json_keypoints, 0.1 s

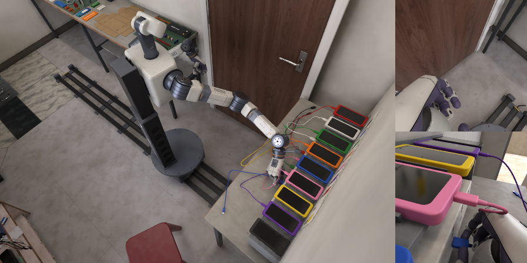R 223 -829 820, 2 -51 -86, -98 -17 8, 0, tips 15 39 104, 17 65 109, 6 45 63, -10 43 56, -22 42 51. L 364 65 842, -51 -44 -74, -86 21 46, 14, tips 17 -26 106, 17 -67 108, 7 -43 74, -10 -40 66, -21 -39 60. Base. Camera -317 -1032 2104, 26 48 -84, 79 -60 -10
{"right": {"points": [220.6, -767.8, 923.5, 233.0, -827.3, 819.5, 212.9, -830.9, 821.2], "thumb": [15.0, 39.2, 104.1], "index": [17.3, 64.7, 109.0], "middle": [6.5, 44.7, 63.3], "ring": [-9.8, 43.0, 55.9], "little": [-21.8, 41.9, 50.9]}, "left": {"points": [424.8, 117.5, 930.6, 349.4, 68.1, 849.6, 378.8, 61.0, 833.8], "thumb": [17.1, -26.2, 106.2], "index": [17.2, -67.3, 107.8], "middle": [6.5, -43.2, 74.4], "ring": [-9.7, -39.9, 65.9], "little": [-21.3, -38.8, 59.7]}, "base": [0.0, 0.0, 0.000]}

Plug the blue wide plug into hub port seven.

{"right": {"points": [226.3, -775.5, 923.5, 238.8, -834.9, 819.5, 219.2, -838.7, 821.2], "thumb": [21.4, 63.2, 85.3], "index": [25.5, 30.4, 83.8], "middle": [6.4, 44.7, 63.2], "ring": [-9.9, 43.1, 55.5], "little": [-21.4, 41.9, 51.0]}, "left": {"points": [425.8, 116.1, 930.3, 350.1, 66.8, 849.3, 379.9, 59.7, 833.3], "thumb": [17.1, -25.6, 106.8], "index": [17.1, -67.2, 107.9], "middle": [6.6, -43.3, 74.6], "little": [-20.8, -38.8, 59.1]}, "base": [0.0, -0.1, 0.000]}
